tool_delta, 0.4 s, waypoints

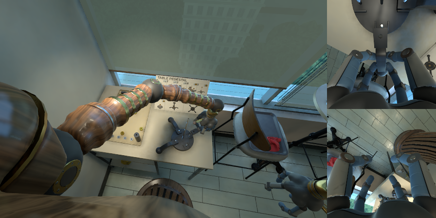R 554 769 30, 0 100 0, -95 0 31, 80, tips 0 -50 179, 50 0 179, 0 50 179, -50 0 179. L 285 950 452, -8 100 -4, -93 -6 36, 33, tips 0 27 177, 26 -5 177, 4 -26 177, -25 3 176. Base. Camera 1902, 0 84 55, 100 0 0

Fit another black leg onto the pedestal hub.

R500500500500500500499t500500500i500500500m500500500r500500500 L510510503500500500485t502481490i475520485m481524485r524481484 B500500500
